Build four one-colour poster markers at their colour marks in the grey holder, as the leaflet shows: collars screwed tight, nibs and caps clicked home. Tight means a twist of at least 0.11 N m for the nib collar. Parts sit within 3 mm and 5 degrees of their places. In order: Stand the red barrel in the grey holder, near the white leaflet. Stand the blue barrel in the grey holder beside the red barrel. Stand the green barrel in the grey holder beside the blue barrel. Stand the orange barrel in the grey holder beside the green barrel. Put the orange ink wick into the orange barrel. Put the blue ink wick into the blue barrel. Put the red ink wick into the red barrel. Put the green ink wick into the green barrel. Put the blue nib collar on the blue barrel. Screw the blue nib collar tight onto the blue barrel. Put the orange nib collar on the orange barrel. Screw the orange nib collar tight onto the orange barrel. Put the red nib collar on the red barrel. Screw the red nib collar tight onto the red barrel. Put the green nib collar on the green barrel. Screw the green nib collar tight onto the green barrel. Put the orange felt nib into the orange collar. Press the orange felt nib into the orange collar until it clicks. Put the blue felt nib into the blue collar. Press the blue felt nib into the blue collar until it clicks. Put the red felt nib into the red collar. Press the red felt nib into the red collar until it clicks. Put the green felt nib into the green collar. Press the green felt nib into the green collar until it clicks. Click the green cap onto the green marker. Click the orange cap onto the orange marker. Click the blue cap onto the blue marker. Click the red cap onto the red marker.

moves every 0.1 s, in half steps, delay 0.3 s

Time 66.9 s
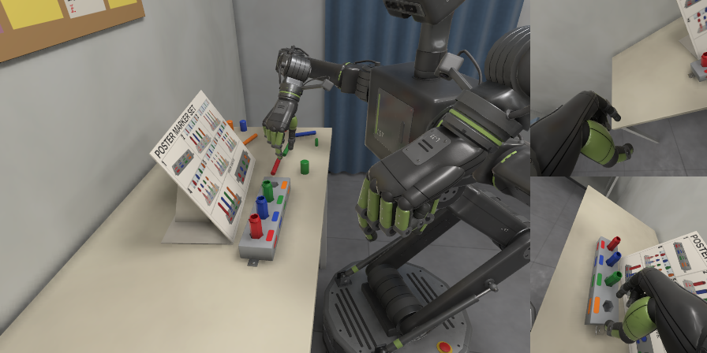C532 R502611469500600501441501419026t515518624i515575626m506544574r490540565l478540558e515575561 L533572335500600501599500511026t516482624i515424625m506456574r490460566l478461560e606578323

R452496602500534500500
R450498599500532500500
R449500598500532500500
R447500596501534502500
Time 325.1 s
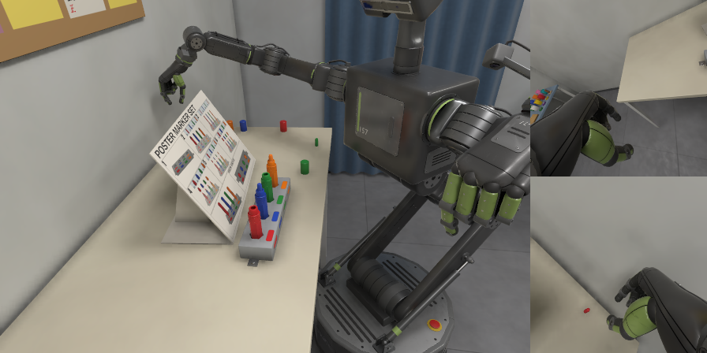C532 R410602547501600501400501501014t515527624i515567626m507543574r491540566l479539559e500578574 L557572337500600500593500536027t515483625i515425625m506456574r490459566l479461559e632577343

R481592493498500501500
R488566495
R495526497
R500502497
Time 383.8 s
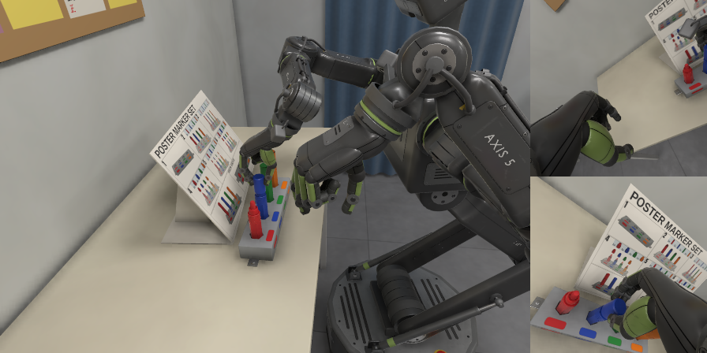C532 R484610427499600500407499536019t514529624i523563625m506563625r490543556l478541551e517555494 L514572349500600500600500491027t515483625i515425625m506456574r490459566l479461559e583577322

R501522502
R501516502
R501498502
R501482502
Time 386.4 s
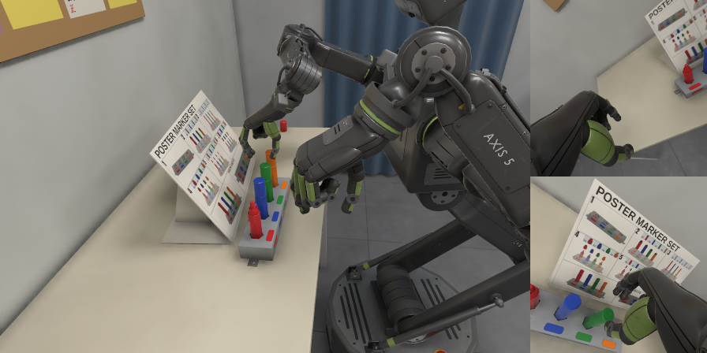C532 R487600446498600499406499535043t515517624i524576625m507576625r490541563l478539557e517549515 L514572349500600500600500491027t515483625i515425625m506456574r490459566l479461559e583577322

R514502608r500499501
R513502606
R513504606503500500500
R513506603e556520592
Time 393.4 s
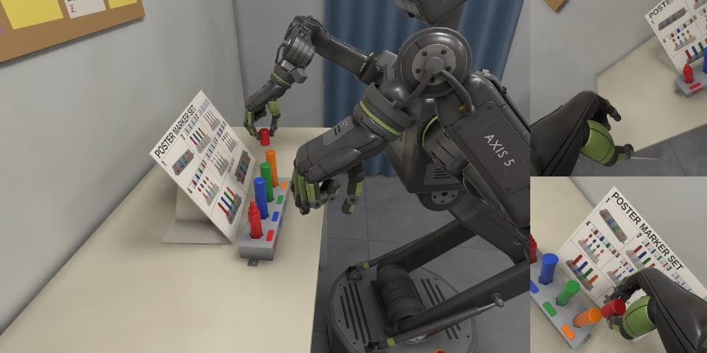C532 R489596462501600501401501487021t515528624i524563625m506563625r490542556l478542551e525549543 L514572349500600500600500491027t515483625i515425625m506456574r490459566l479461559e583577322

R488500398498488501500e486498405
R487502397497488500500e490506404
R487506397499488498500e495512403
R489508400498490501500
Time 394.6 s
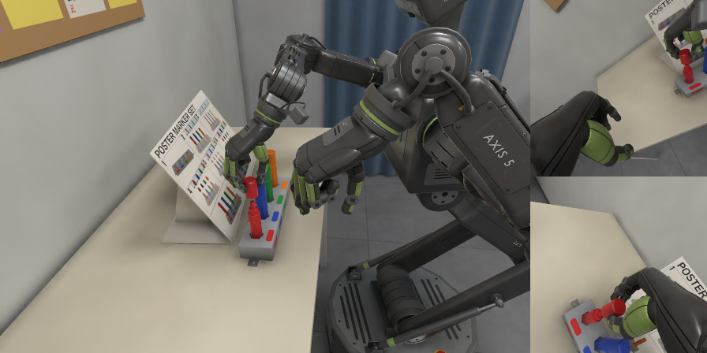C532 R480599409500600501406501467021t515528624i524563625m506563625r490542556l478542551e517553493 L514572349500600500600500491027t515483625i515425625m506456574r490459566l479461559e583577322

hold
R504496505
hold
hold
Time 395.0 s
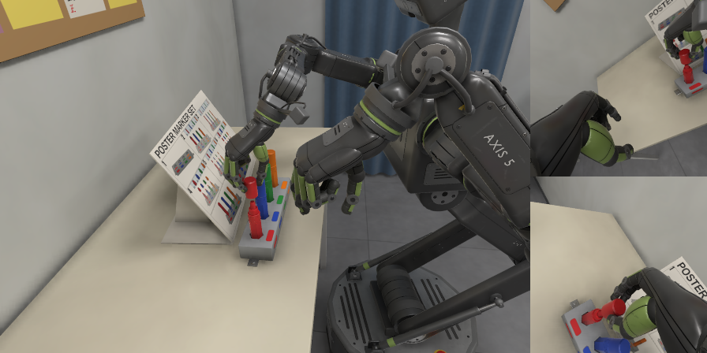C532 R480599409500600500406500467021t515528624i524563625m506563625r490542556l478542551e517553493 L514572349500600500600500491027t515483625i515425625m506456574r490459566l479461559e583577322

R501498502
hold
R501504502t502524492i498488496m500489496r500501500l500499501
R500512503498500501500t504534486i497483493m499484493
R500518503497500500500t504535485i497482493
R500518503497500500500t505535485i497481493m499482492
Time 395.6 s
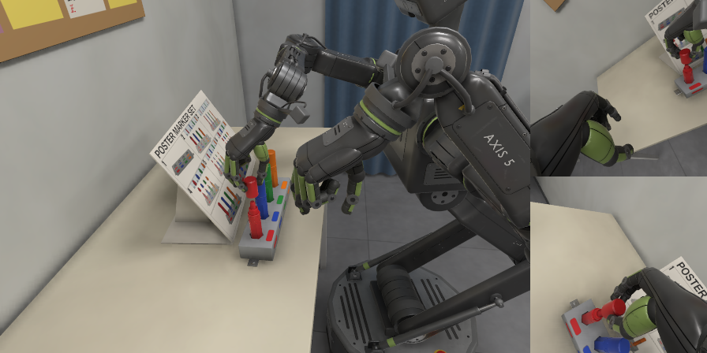C532 R481599409500600500406500467021t515528624i524563625m506563625r490542556l478542551e517553493 L514572349500600500600500491027t515483625i515425625m506456574r490459566l479461559e583577322

R501514502l500501499
R501514502
R501520502
R501530502e492528499
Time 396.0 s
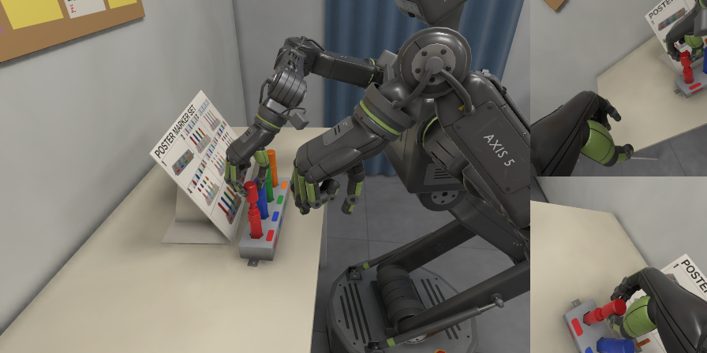C532 R480603409500600499406500467019t514529624i524563625m505563625r490543556l478541552e516555494 L514572349500600500600500491027t515483625i515425625m506456574r490459566l479461559e583577322

R501532502e490534501
R500526503
R501520504
R503520503
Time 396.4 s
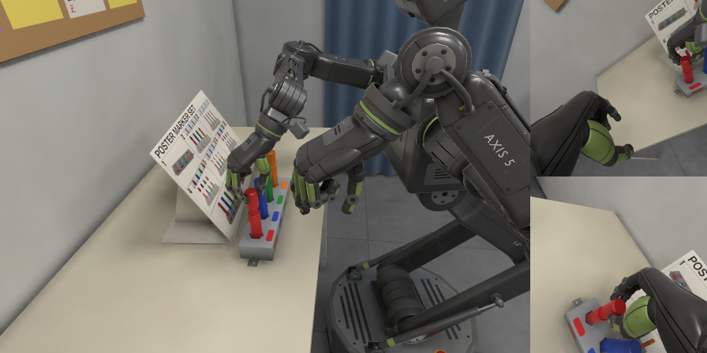C532 R480608409500600499406500467019t514529624i524562625m506563625r490543556l478542551e515559494 L514572349500600500600500491027t515483625i515425625m506456574r490459566l479461559e583577322

R503522503500500500500
hold
R501508502
R501490502
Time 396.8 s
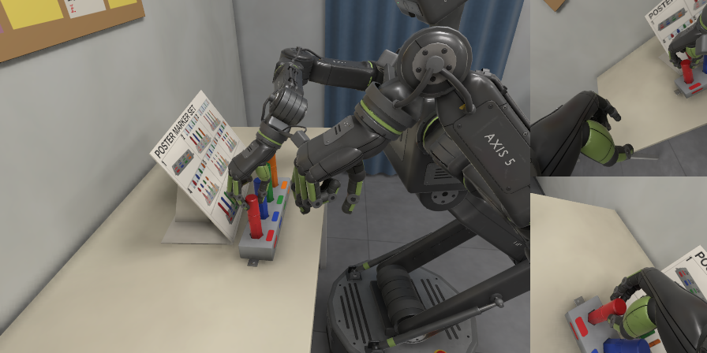C532 R480612409499600499406499467019t514529624i524562625m506563625r490543556l478542551e514562495 L514572349500600500600500491027t515483625i515425625m506456574r490459566l479461559e583577322

R500482503
R500484503
hold
hold
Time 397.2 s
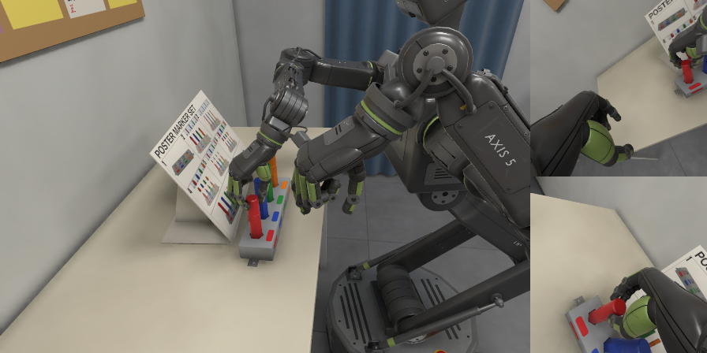C532 R480611409500600499406499467019t514529624i524562625m506563625r490543556l478542551e514562495 L514572349500600500600500491027t515483625i515425625m506456574r490459566l479461559e583577322

hold
hold
R501504502t504527490i498486495m500486494
R501510502t501510498i499495499m500495499
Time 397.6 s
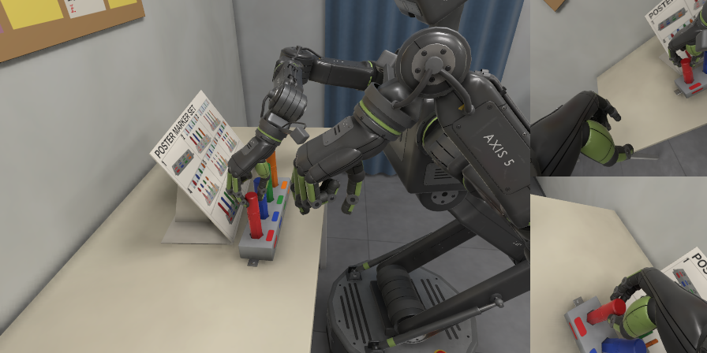C532 R480610409500600499406499467019t514529624i524562625m506563625r490543556l478542551e514561495 L514572349500600500600500491027t515483625i515425625m506456574r490459566l479461559e583577322

R503508500t500499500i500501500m500501500
R503500503500502500500t500497500i499503500m499503500
R503498503t500496500i500505500m500505500
R501494502500500500500t501500500i500502500m500501500r500499502l500499501
R501472502500498500500t501494500i500508500m500507500r500498504
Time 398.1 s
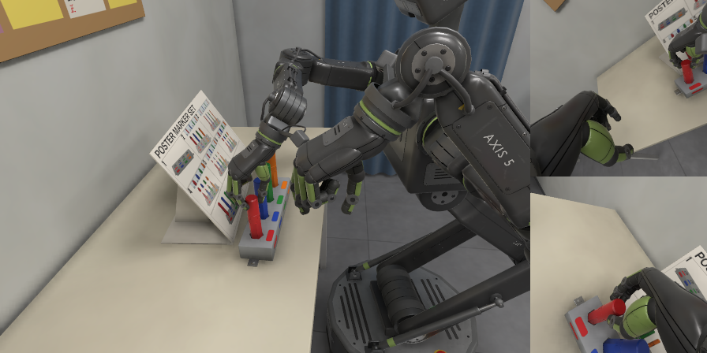C532 R480611409500600499406499467021t514527624i524563626m506564626r490543556l478542551e514562495 L514572349500600500600500491027t515483625i515425625m506456574r490459566l479461559e583577322

R501446504t501489500i500513500m500512500r500499503l501497503
R507422515r500497504l501498506e512460508
R512408527r500499505l501499504e514450517
R519410544t500498500m500502499e513454534
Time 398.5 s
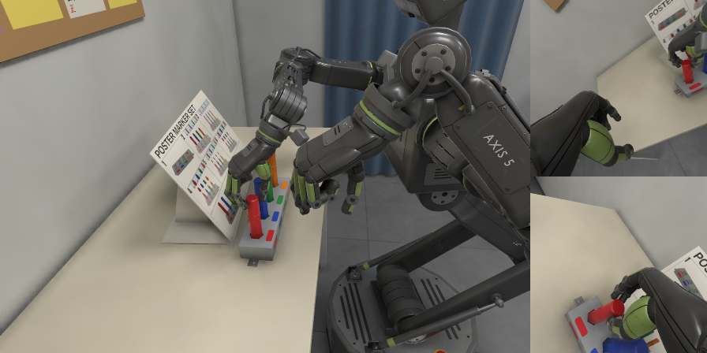C532 R480609409500600499406500467029t514524624i524568626m506568626r490542558l478541551e514561494 L514572349500600500600500491027t515483625i515425625m506456574r490459566l479461559e583577322

R523416559i499500500r500501503l500500502e514450548
R525426570r500500502e522442560
R527436573r500500502e523450565
R527456566l501500502
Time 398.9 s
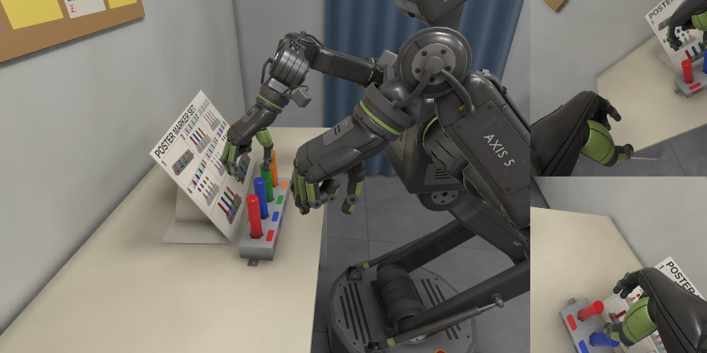C532 R482591414500600499406499467051t515514624i524579626m506579626r490540563l478539556e517552499 L514572349500600500600500491027t515483625i515425625m506456574r490459566l479461559e583577322

R521474553
R513490531
hold
R500498503
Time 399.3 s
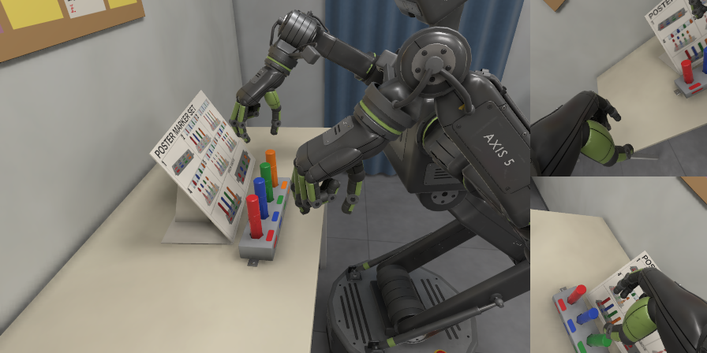C532 R488577429500600498406499467050t515514624i523579626m506579625r490540566l478539558e521542514 L514572349500600500600500491027t515483625i515425625m506456574r490459566l479461559e583577322

hold
R501498502501500502500
hold
hold
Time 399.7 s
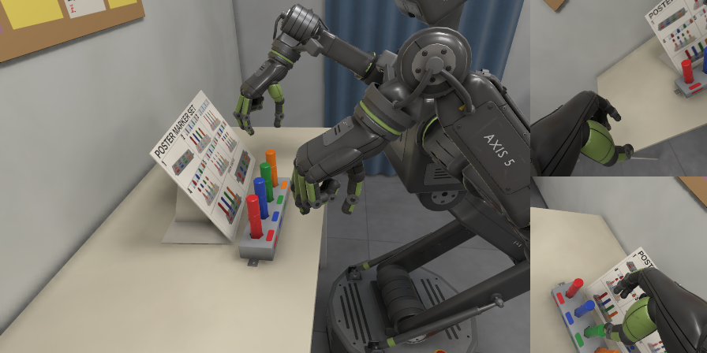C532 R490576433500600499406500467050t515514624i523579626m506579625r490540566l479539559e522542517 L514572349500600500600500491027t515483625i515425625m506456574r490459566l479461559e583577322

hold
hold
hold
hold
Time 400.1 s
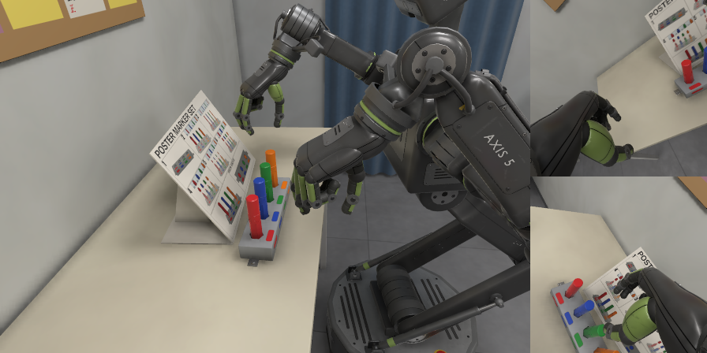C532 R490576433500600499406499467050t515514624i523579626m506579625r490540566l479539559e522541517 L514572349500600500600500491027t515483625i515425625m506456574r490459566l479461559e583577322

hold
hold
hold
hold
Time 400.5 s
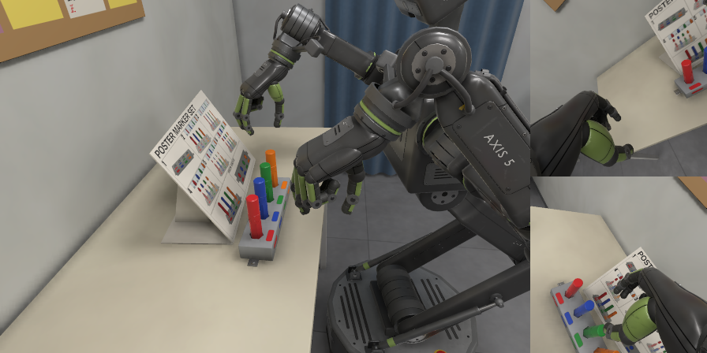C532 R490576433500600499406499467050t515514624i523579626m506579625r490540566l479539559e522541517 L514572349500600500600500491027t515483625i515425625m506456574r490459566l479461559e583577322

hold
hold
hold
hold
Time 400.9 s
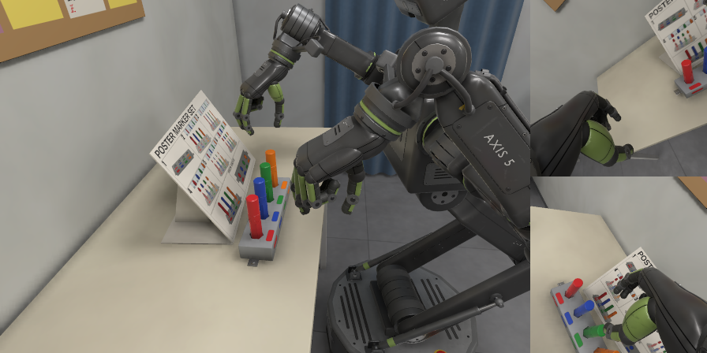C532 R490576433500600499406499467050t515514624i523579626m506579625r490540566l479539559e522541517 L514572349500600500600500491027t515483625i515425625m506456574r490459566l479461559e583577322

done
